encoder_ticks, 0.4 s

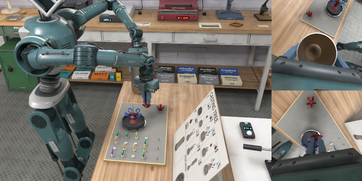R joints 107 28 -122 84 108 -68 -13, 525 -158 137, 1 0 -100, 89 -46 1, 10. L joints 114 52 -131 111 -61 35 -38, 455 147 148, 14 -54 -83, -96 -26 0, 99. Torso joints 483. Base. Camera 631 -1253 866, -12 85 -52, 99 13 -2
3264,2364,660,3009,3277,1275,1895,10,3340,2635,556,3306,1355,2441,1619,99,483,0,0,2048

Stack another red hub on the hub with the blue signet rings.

3369,2488,671,3199,3276,1222,1908,7,3344,2637,556,3309,1356,2444,1620,86,483,0,0,2048
